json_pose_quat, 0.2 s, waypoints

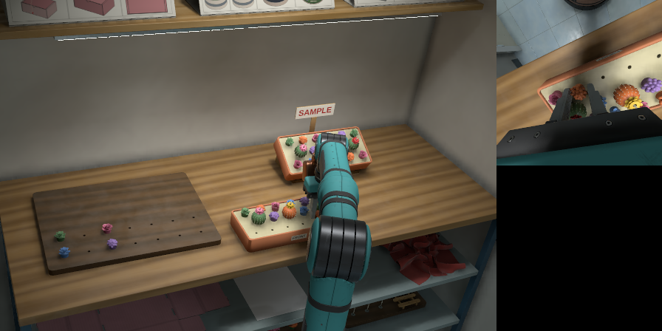R 649 -207 74, 0 0 -100, -1 100 0, 31. Base. Camera -756 440 1190, 81 -24 -54, -22 -97 10
{"arm": {"position": [0.649, -0.207, 0.074], "rotation": [0.001, 0.003, -1.000, 0.001], "gripper": 0.031}, "base": [0.000, 0.000, 0.000]}

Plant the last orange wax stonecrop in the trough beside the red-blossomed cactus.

{"arm": {"position": [0.649, -0.207, 0.067], "gripper": 0.028}}
